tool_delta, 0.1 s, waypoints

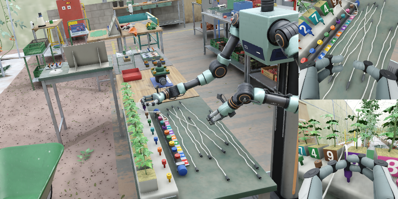R -129 738 1657, -86 3 -51, -52 -2 86, 2, tips 0 -11 129, 12 6 130, -12 9 130. L 231 705 1278, -53 74 42, 76 20 62, 20, tips 0 19 129, 12 -18 131, -12 -18 130. Base. Camera 843, -5 40 92, 99 12 0

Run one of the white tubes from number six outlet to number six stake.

R503500501500500500498t500521484i500482488m500481487 L500499500500501500499t500502501i500500499m500500500 B500501500
